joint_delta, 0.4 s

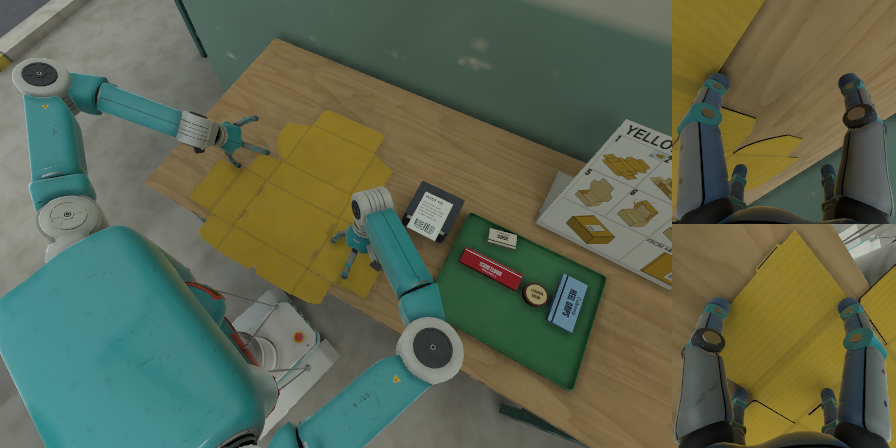R joints 87 31 -79 81 98 -90 -40, 461 -83 825, -19 -4 -98, -28 96 1, 126, tips 0 -73 123, 72 0 123, 0 72 123, -72 0 123. L joints 75 89 -84 129 53 -64 -4, 461 383 850, 51 14 -85, -27 96 -1, 126, tips 0 73 123, 73 0 123, 0 -73 123, -73 0 123. Torso joints 350. Base. Camera 268 -245 1632, 24 30 -92, 72 -69 -4

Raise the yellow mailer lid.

R502481501442502490461500t500500500r504500501 L503476503462508504484500i506500498 B485500502
